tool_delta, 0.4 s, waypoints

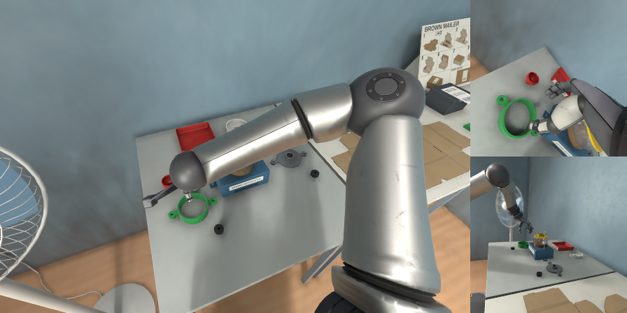R -124 473 322, 0 100 0, -37 0 93, 57, tips 13 5 104, 20 73 105, 5 76 105, -9 34 56. Base. Head -22 48. Camera 581, 0 74 67, 100 0 0

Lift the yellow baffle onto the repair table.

R389538416500500500495t500502500i500498500m500496500r500501500 B500500500 E501500
